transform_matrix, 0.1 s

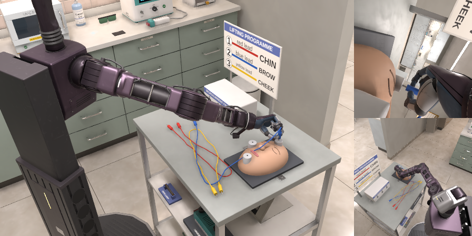R 456 -645 101, -11 -92 -38, 98 -16 9, 3, tips 16 26 90, 18 46 92, 5 38 53, -9 37 47, -18 36 42. Base. Camera -572 -1000 938, 63 52 -57, 59 -80 -8
matrix: 0.144 0.983 -0.110 0.456 0.361 -0.156 -0.919 -0.645 -0.921 0.092 -0.378 0.101; gripper: 0.003; thumb: 0.016 0.026 0.090; index: 0.018 0.046 0.092; middle: 0.005 0.038 0.053; ring: -0.009 0.037 0.047; little: -0.018 0.036 0.042
base: 0.000 0.000 0.000

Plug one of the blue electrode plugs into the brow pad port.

matrix: 0.160 0.982 -0.102 0.456 0.364 -0.155 -0.919 -0.644 -0.918 0.110 -0.382 0.097; gripper: 0.000; thumb: 0.019 0.038 0.085; index: 0.019 0.033 0.084; ring: -0.009 0.036 0.046; little: -0.019 0.036 0.042
